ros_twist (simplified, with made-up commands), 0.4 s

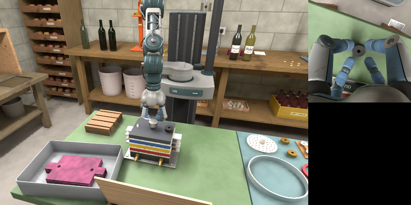R 419 -81 32, -1 0 -100, 47 88 0, 38, tips 0 -28 158, 28 0 157, 0 28 158, -28 0 158. Base. Camera 1117 77 510, -86 -19 -48, -22 98 1

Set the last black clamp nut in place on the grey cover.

twist: {linear: {x: 0.001, y: 0.000, z: -0.026}, angular: {x: 0.00, y: 0.00, z: 0.00}}
gripper: {position: 0.036}
thumb: {thumb_x: 0.000, thumb_y: 0.006, thumb_z: 0.000}
index: {index_x: -0.007, index_y: 0.000, index_z: 0.000}
middle: {middle_x: 0.000, middle_y: -0.005, middle_z: -0.001}
ring: {ring_x: 0.007, ring_y: 0.000, ring_z: 0.000}
cmd_vel: {linear: {x: 0.000, y: 0.000}, angular: {z: 0.000}}
